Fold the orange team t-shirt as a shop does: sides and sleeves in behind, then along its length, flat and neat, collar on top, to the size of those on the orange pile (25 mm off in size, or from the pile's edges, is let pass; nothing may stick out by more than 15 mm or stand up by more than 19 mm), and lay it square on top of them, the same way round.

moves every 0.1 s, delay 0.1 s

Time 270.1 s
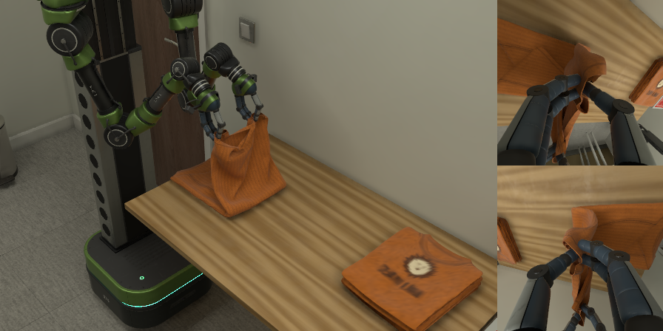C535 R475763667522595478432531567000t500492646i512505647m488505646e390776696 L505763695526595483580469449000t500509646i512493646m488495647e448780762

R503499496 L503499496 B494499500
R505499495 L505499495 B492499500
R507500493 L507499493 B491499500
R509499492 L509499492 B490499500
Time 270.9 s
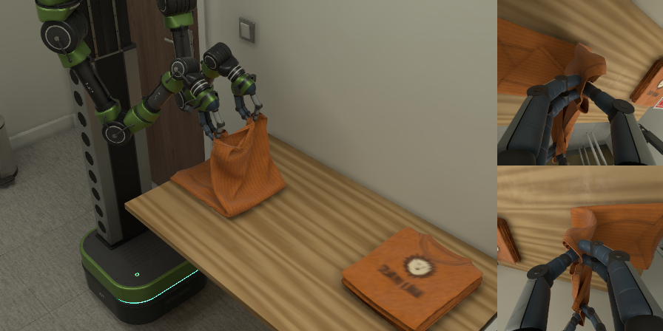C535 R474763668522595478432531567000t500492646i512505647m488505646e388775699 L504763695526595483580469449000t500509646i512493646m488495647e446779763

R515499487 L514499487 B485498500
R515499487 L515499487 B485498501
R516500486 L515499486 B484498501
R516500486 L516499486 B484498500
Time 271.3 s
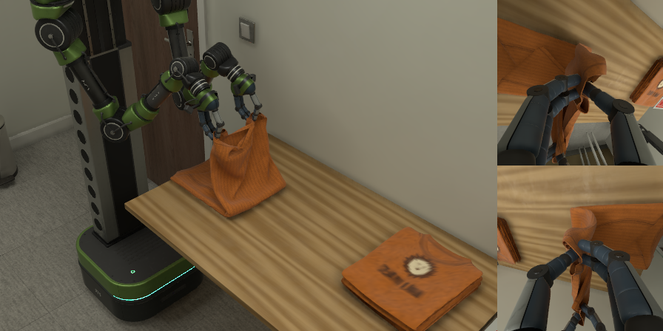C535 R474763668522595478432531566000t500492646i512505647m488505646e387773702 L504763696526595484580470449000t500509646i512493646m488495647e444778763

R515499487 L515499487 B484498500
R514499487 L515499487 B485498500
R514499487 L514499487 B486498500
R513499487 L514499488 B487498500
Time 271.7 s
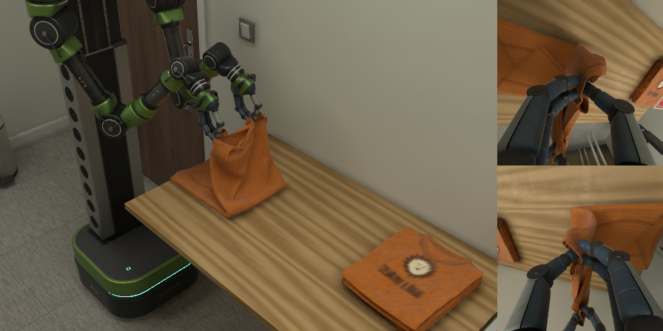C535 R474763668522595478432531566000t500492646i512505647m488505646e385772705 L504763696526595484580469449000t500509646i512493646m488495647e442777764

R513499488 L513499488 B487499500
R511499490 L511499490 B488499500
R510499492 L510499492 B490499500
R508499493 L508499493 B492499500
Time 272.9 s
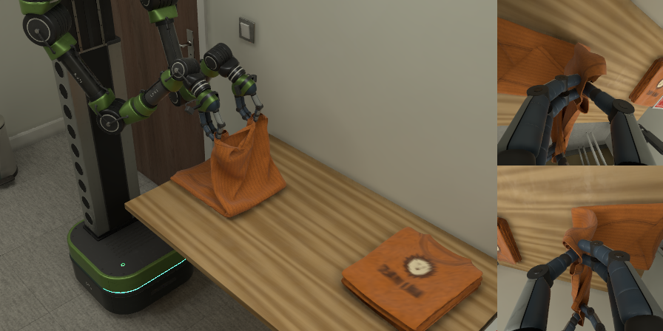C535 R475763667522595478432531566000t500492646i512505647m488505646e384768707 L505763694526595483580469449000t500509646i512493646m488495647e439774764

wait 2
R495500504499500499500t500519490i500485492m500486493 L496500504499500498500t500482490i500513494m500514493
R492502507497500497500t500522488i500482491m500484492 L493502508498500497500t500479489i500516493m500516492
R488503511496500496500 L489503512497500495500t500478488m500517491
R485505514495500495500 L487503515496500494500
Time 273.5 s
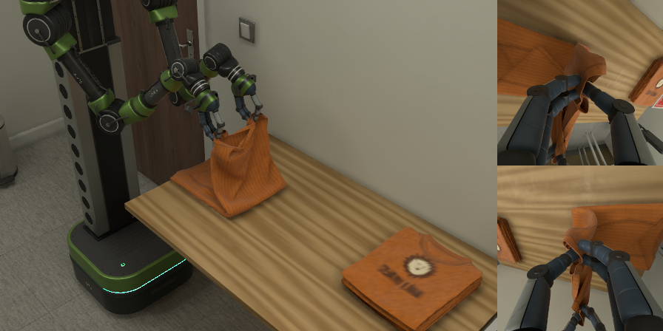C535 R474763668523595477432533566000t500492646i512505647m488504646e383769708 L504763695527595483580468449000t500509646i512493646m488495647e438775766

R483506516495500494500 L484506518496500493500
R481509518494500494500 L483508519495500492500
R480511519494500494500 L481511520495500492500
R479514520494500493500 L480514520495500492500
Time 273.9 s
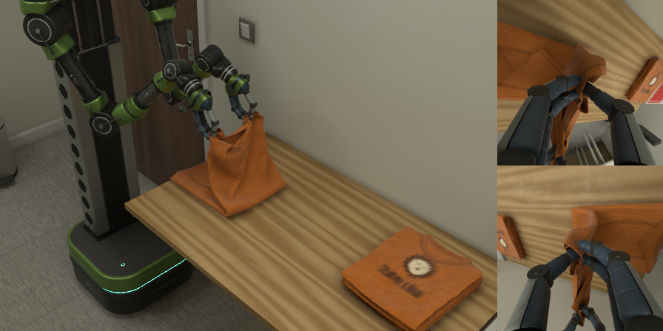C535 R470765672529592472435540564000t500492646i512505647m488504646e374773712 L500765701534592478577460451000t500509646i512493646m488495646e431779775

R479516520494500493500 L480516521495500492500
R480519519494500493500 L480519520495500492500
R482521518494500494500 L481521519496500492500
R483523517494500494500 L483523517496500493500
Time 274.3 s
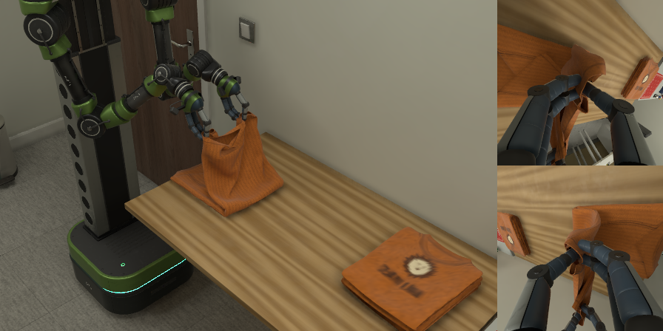C535 R464769678535588466438548561000t500492646i512505647m488504646e361778716 L495769706541587474574452453000t500509646i512494646m488495646e421781789

R485525515494500495500 L485524515496500493500
R487526513495500495500 L487525513496500494500
R489525512495500495500 L488525512497500494500
R490525510496500496500 L490524510497500495500
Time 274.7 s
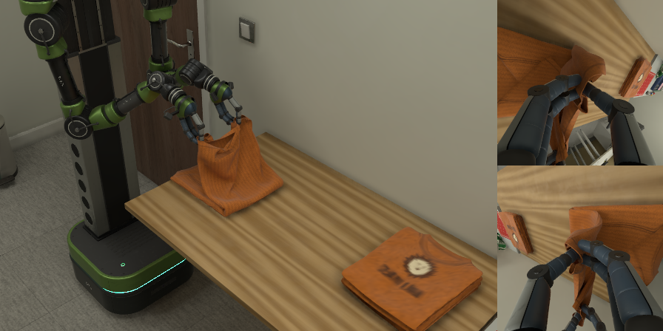C535 R459778683540582460441557558000t500492646i512505647m488504646e349780718 L490778712548582469569443456000t500509646i512494646m488495646e413780804

R491523508496500496500 L492523508497500495500
R493519506 L493520506
R496513504498500498500 L495514504498501497500
hold
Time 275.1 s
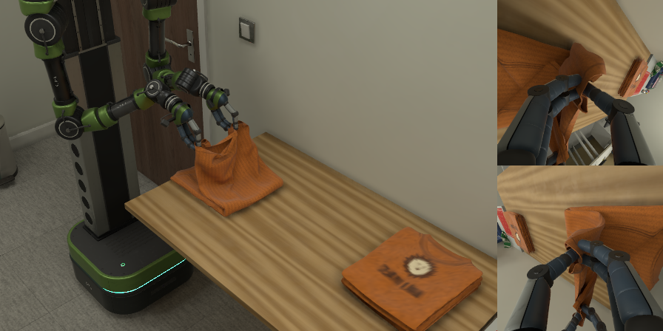C535 R457785686544579457444561555000t500492646i512505647m488504646e341781718 L488785714552579467567438458000t500509646i512494646m488495646e408778813

hold
L499500501500500500500
hold
hold
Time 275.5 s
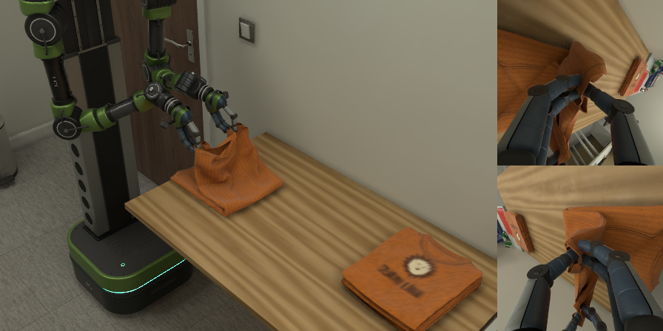C535 R456787686544578456444563555000t500492646i512505647m488504646e339781718 L487787715553577466565437458000t500509646i512494646m488495646e407778815

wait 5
R497503503500499499500 L497503502
R495507504499499498500 L495507504499500499500
R493511506 L494512506499500498500
R492514507498500498500 L493514508499500497500
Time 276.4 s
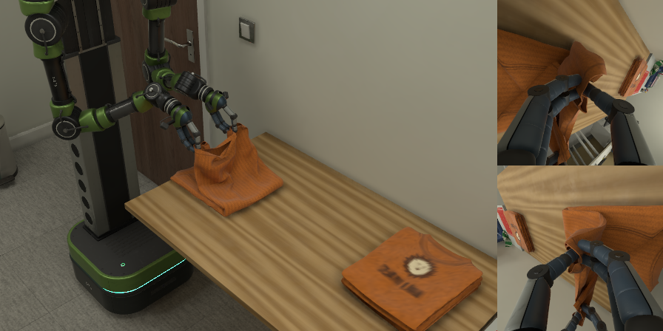C535 R456788687545578456445563554000t500492646i512505647m488504646e338781718 L487788715553577466565437458000t500509646i512494646m488495646e407777816

R491516509498500498500 L492516509498500497500
R491518510497499498500 L490518509498501497500
R490520510497499497500 L490519510498501497500
R489521511 L489521511498501497500
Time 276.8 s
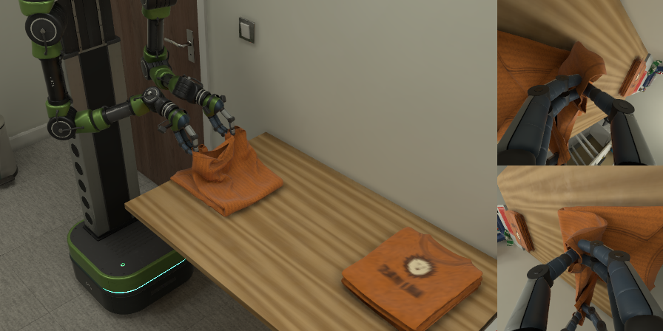C535 R453793689547576454446565553000t500492646i512505647m488504646e334781718 L484793718555575464563434459000t500509646i512494646m488495646e405776822

R488522511498499497500 L489522511498501497500
R488523511497499497500 L488523512498501497500
R488524512497499497500 L488523512498501496500
R488524512497500497500 L488524512497501496500m500516492
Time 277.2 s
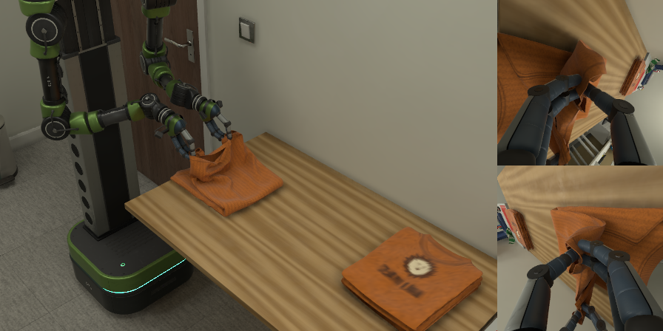C535 R451799692549573453447568551000t500492646i512505647m488504646e328781717 L482799721557573463561432460000t500509646i512494646m488495646e403773828

R489523512497500496500 L488524512497501496500
R489523512497500496500 L488523512497501496500
R489523512497500496500 L488522512497501496500
R489522512497500497500 L489521511497501496500
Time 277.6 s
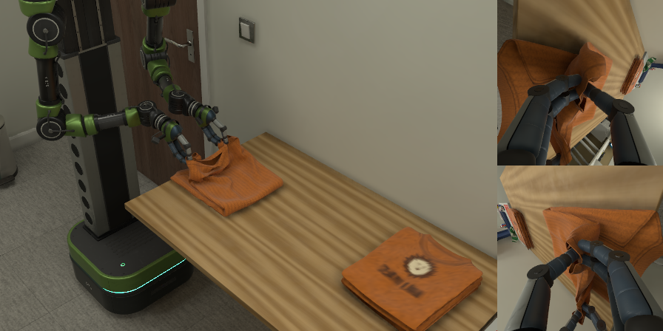C535 R447807696552570450450572548000t500492646i512505647m488504646e324780715 L478807725560569460558428462000t500509646i512494646m488495646e403770834

R489521511497500497500 L490521511498500496500
R490519510497500497500 L490519510498500496500
R491517509497500497500 L491518509498500497500
R492516508497500497500 L491516508498501497500
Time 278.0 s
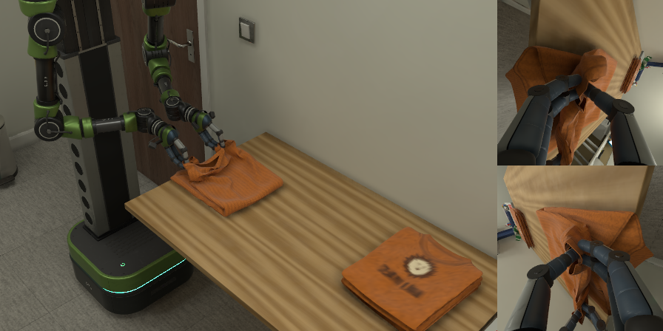C535 R443815700555565448453576545000t500493646i512505647m488504646e322780714 L475815729563565457554424464000t500509646i512494646m488495646e405768838

R492514507 L493514507498501497500i500515493
R493512506498500498500 L493512506
R495508504
hold
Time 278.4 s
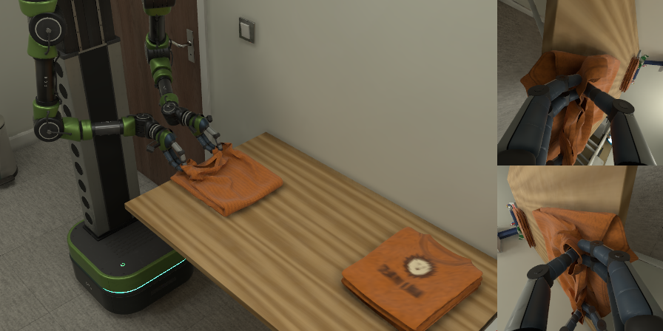C535 R441819703557562446455578543000t500493646i512505647m488504646e322780713 L472819731565562456551422465000t500509646i512494646m488495646e407768840

L499501501
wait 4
R500500500 L500500500
L500501500
hold
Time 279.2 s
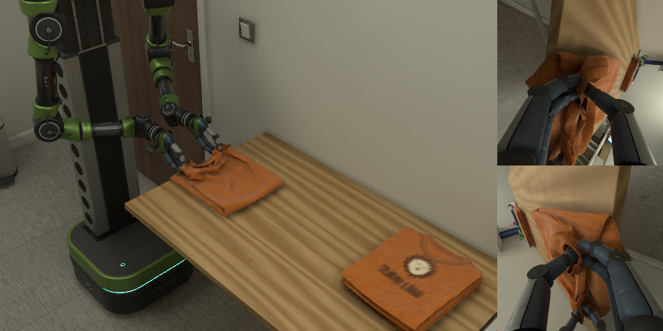C535 R441820703557562445455579542000t500493646i512505647m488504646e322780713 L472820732565562455551421465000t500509646i512494646m488495646e407768840

R500500500
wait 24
R500499500
R500498500t500512493i500492495m500494496
R499497500t500493498i500509498m500511499
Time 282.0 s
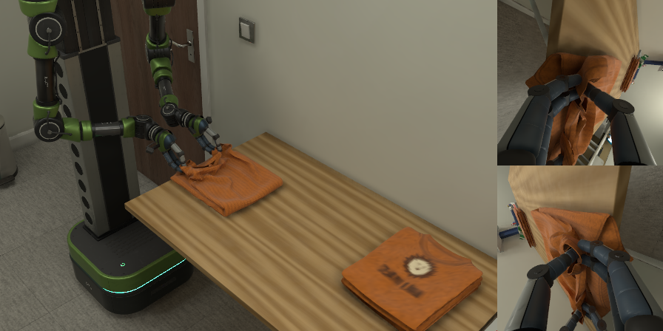C535 R441820703557562445455579542000t500492646i512505647m488504646e322780713 L472821732565562455551421465000t500509646i512494646m488495646e407768840

R499496500t500480500i500520500m500521501
R498496501t500477501i500523500m500523501
R498496501t500484501m500516501
R497497502t500494500i500507500m500507500
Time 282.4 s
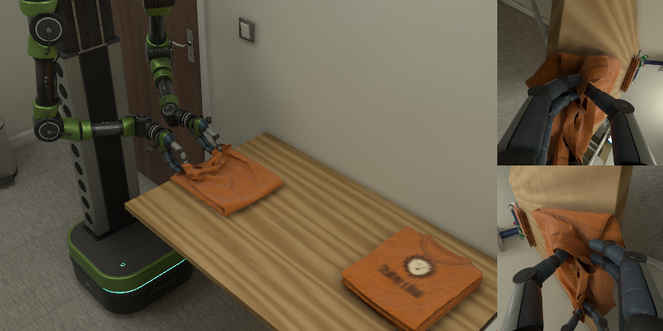C535 R441819703557562445455579542034t500473646i512524646m488524647e322780713 L472821732565562455551421465000t500509646i512494646m488495646e407768840

R496497502
R495497504
R493497505
R492497506
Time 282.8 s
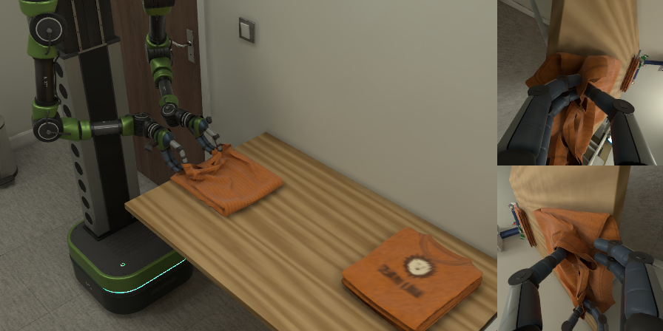C535 R439818704557562445455579542040t500471645i512528646m488528647e321780712 L472821732565562455551421465000t500509646i512494646m488495646e407768840

R491497507501500501500
R490496509502500502500
R489496511503500503500
R488496511503500503500
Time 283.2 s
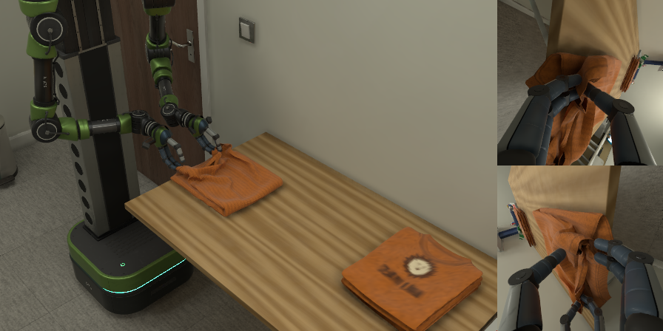C535 R437817707556563446454578543040t500471645i512528646m488528647e320779711 L472821732565562455551421465000t500509646i512494646m488495646e407768840

R488495511503500503500
R489494510504500504500
R491492508505500505500
R493490506505500506500
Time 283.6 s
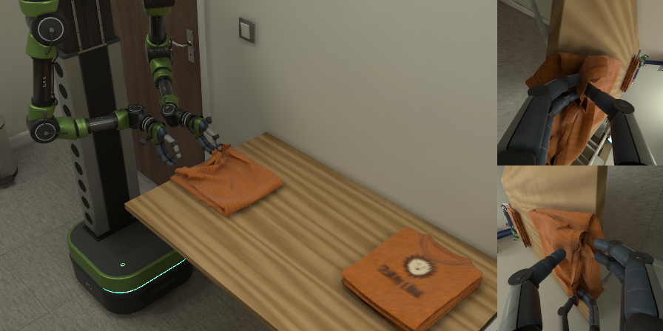C535 R433816710554567449451574546040t500471645i512528646m488528647e318779709 L472821732565562455551421465000t500509646i512494646m488495646e407768840

R495487505506500506500
R496484504506500507500
R497484503506500506500
R498488502
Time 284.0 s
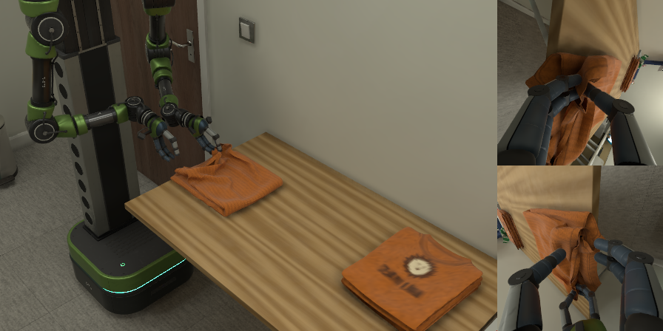C535 R431812712549574453446567551040t500471645i512528646m488528647e318778708 L472821732565562455551421465000t500509646i512494646m488495646e407768840

R499493501502500502500
hold
hold
hold
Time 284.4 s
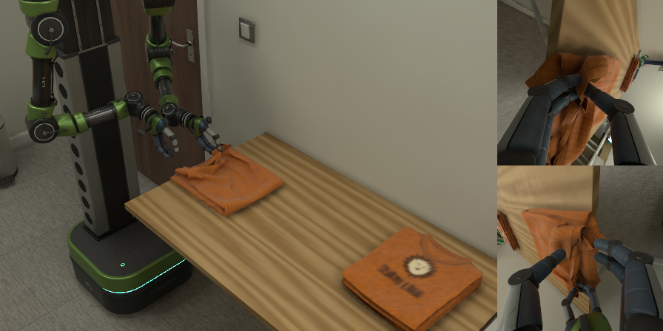C535 R431810712547576455445565553040t500471645i512528646m488528647e318779708 L472821732565562455551421465000t500509646i512494646m488495646e407768840

R503500497502500502500
R507500494503500503500
R512501491504500504500
R514503490505500505500
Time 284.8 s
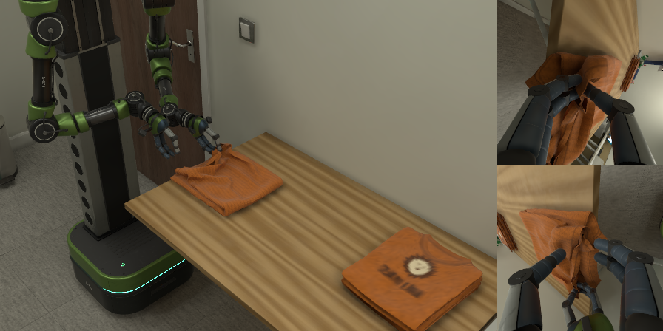C535 R432810711545578457443562554040t500471645i512528646m488528647e318779709 L472821732565562455551421465000t500509646i512494646m488495646e407768840

R515505489506501507500
R515507489507501507500
R515509489507501508500
R513511490508501508500
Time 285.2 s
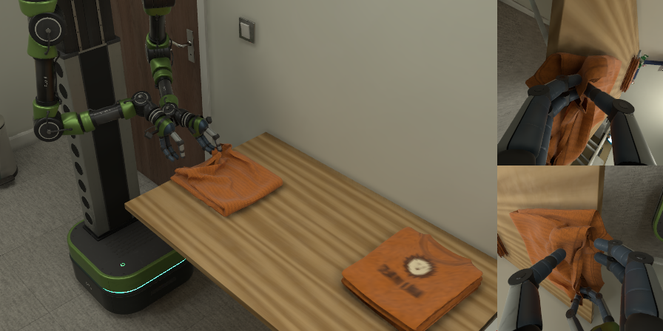C535 R437812708539584462440554558040t500471645i512528646m488528647e322780713 L472821732565562455551421465000t500509646i512494646m488495646e407768840

R511512491508501508500
R508513493508500508500
R507514494507500507500
R505515495506500506500
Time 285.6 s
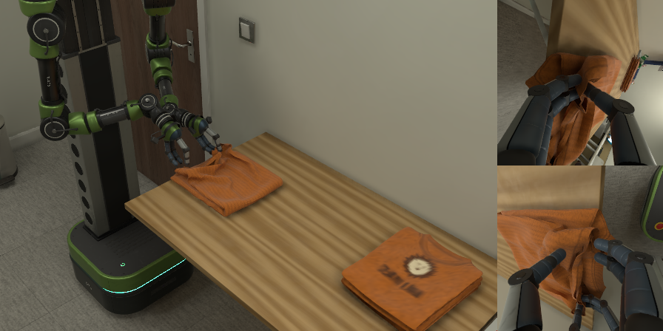C535 R440816705531590470436543563040t500471645i512528646m488528647e327781716 L472821732565562455551421465000t500509646i512494646m488495646e407768840

R503515497505500505500
R502513498504500504500
R501509499503500503500
R500505499
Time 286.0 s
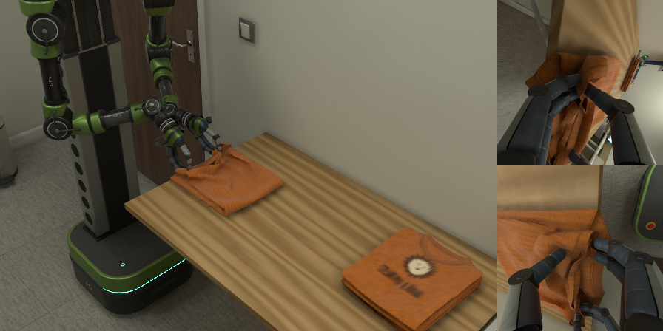C535 R442821704526593474433536565040t500471645i512528646m488528647e330781717 L472821732565562455551421465000t500509646i512494646m488495646e407768840

hold
hold
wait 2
R500500500t500504500i500496500m500496500
R500500499t500505500i500495500m500495500
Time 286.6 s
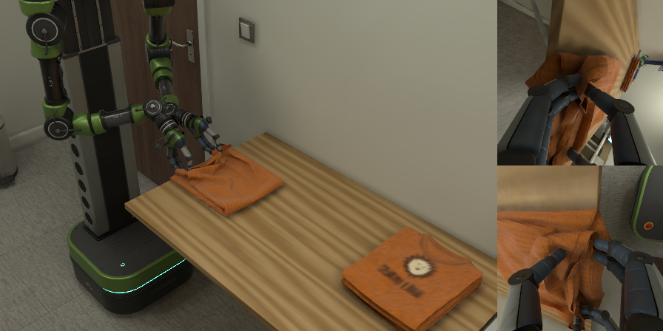C535 R442822704524594476433534566040t500471645i512528646m488528647e331781717 L472821732565562455551421465000t500509646i512494646m488495646e407768840

R501501499t500505500m500495500
R501501498t500505500i500495500m500495500
Rt500505500i500495500m500495500
R500501498t500505500i500495500m500495500
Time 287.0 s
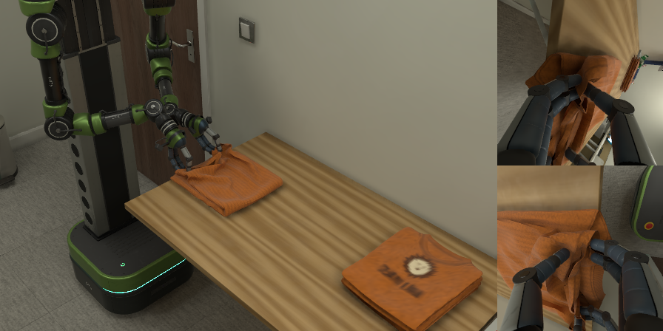C535 R442822704524594476433534566028t500477645i512522646m488522647e331781717 L472821732565562455551421465000t500509646i512494646m488495646e407768840

R500501498t500505500i500495500m500495500
R500501498t500505500i500495500m500495500
R501501499t500505500i500495500m500495500
R501501499t500505500i500495500m500495500
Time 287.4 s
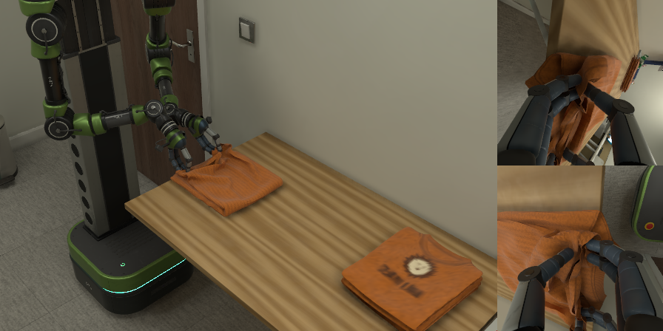C535 R442823703524594476433534566016t500483645i512516647m488516647e331781717 L472821732565562455551421465000t500509646i512494646m488495646e407768840

R501501499t500505500i500495500m500495500
R501501498t500505500i500495500m500495500
R501501498t500505500i500495500m500495500
R500501498t500505500i500495500m500494500
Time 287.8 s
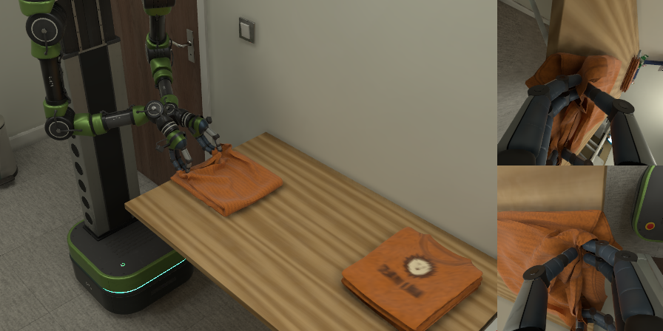C535 R443823703524594476433534566005t500489646i512511647m488511647e332781718 L472821732565562455551421465000t500509646i512494646m488495646e407768840

R500501498t500506500i500494500m500494500
R500501499t500507499i500494499m500493499
R500501499t500502499i500492499m500492499
Ri500492498m500491498
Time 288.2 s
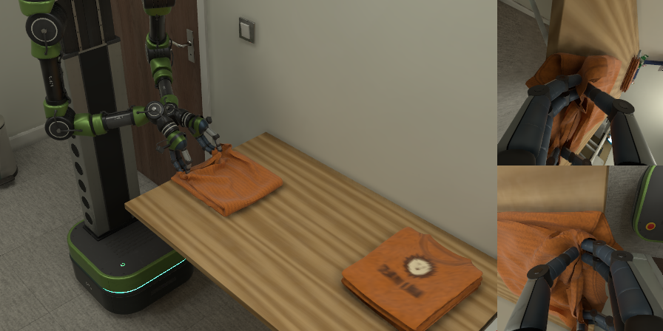C535 R443824702524594476433534566001t500490647i512509648m488508648e332781718 L472821732565562455551421465000t500509646i512494646m488495646e407768840

Rt500509496i500494497m500493497
Rt500516493i500491495m500491495
Rt500521490i500487493m500487492
Rt500521490
Rm500485493
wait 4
R499498500499500499500
R498495500498500498500
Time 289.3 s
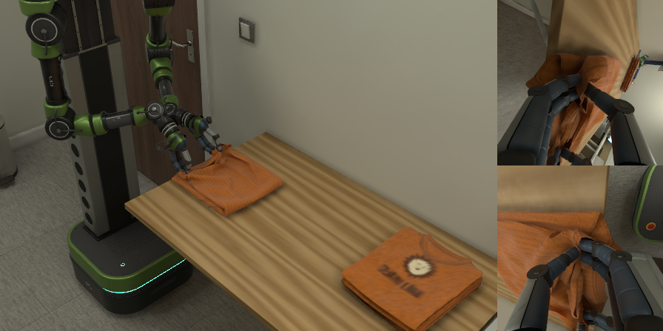C535 R443824702524594476433534566000t500491646i512507647m488507647e332781718 L472821732565562455551421465000t500509646i512494646m488495646e407768840

R497492499497500496500
R496490499496500495500
R495490499495500494500
R494492499494500494500
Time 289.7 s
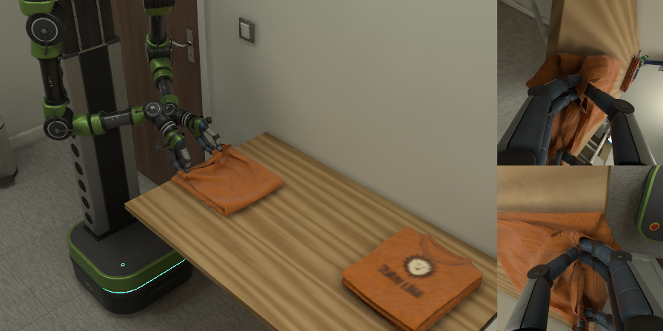C535 R443822702527592473434538565000t500492646i512507647m488507648e330781717 L472821732565562455551421465000t500509646i512494646m488495646e407768840

R493495499493500493500
R492497499493500493500
R491499499493500493500
R490500499493500493500
